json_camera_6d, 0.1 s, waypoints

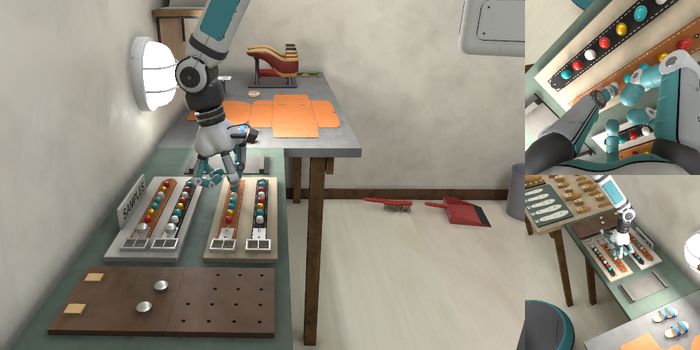R -65 24 957, 25 89 38, -97 22 13, 20, tips 0 0 147, 26 -8 108, 16 22 108, -16 22 108, -26 -8 108. Base. Camera 437, -1 -92 -40
{"arm": {"position": [-0.065, 0.024, 0.957], "rotation": [-0.033, 0.399, -0.917, -0.968, 0.217, 0.129], "gripper": 0.020, "thumb": [0.000, 0.000, 0.147], "index": [0.026, -0.008, 0.108], "middle": [0.016, 0.022, 0.108], "ring": [-0.016, 0.022, 0.108], "little": [-0.026, -0.008, 0.108]}, "base": [0.000, 0.000, 0.000]}

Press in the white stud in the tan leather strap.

{"arm": {"position": [-0.064, 0.017, 0.955], "rotation": [-0.033, 0.399, -0.916, -0.968, 0.214, 0.128], "gripper": 0.021, "thumb": [0.000, -0.001, 0.147], "index": [0.026, -0.008, 0.108], "middle": [0.016, 0.022, 0.108], "ring": [-0.016, 0.022, 0.108], "little": [-0.026, -0.009, 0.109]}, "base": [0.000, 0.000, 0.000]}
